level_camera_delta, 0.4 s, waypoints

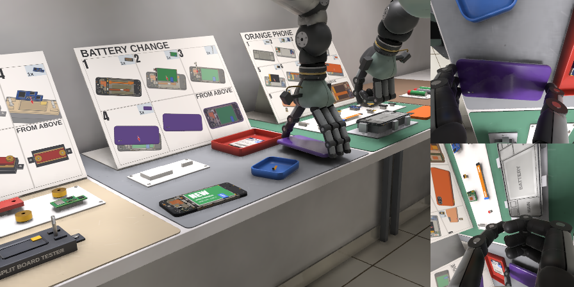R 368 225 1146, -20 86 46, 46 50 -74, 0, tips 0 0 145, 23 11 108, 0 11 108, -23 11 108. L 205 290 985, -1 100 0, -56 -1 83, 126, tips 0 86 139, 23 -83 142, 0 -83 142, -23 -83 142. Camera 318, -2 27 96, 100 6 0

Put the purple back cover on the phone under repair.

R500501501t500500500i500500500m500501500r500500500 L489468487517518500500t500487507i500509505m500507503r500506503
